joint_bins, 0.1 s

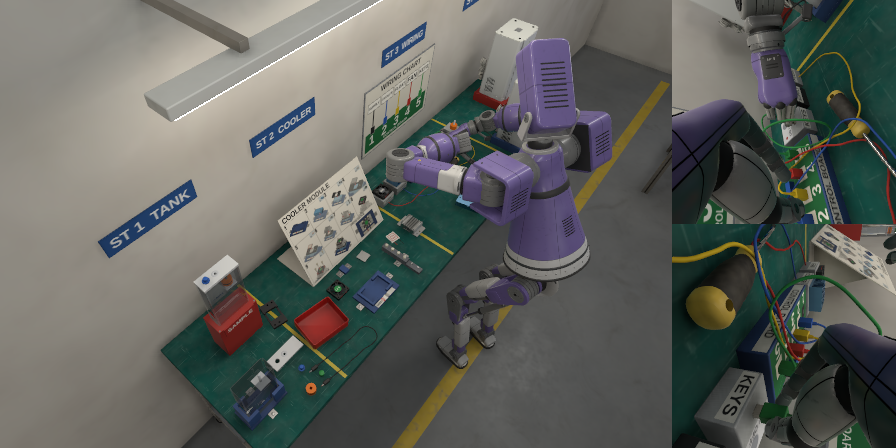R joints 82 49 -91 75 -22 26 17, 596 -173 68, 78 22 -59, -27 96 -1, 4, tips 15 33 125, 16 59 126, 6 45 63, -10 43 56. L joints 100 29 -99 123 28 -70 37, 452 -19 166, 41 24 -88, -50 87 0, 9, tips 16 -29 125, 15 -64 126, 7 -44 74, -10 -41 66. Torso joints 464. Base. Camera -485 1110 1454, 53 -34 -78, -55 -83 -1

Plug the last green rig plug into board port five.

139 126 115 128 125 127 144 0 128 129 127 128 128 128 128 128 128 128 128 128 128 128 128 128 128 128 128 24 128 128 128 128 128 128 128 128 128 128 128 128 128 128 128 128
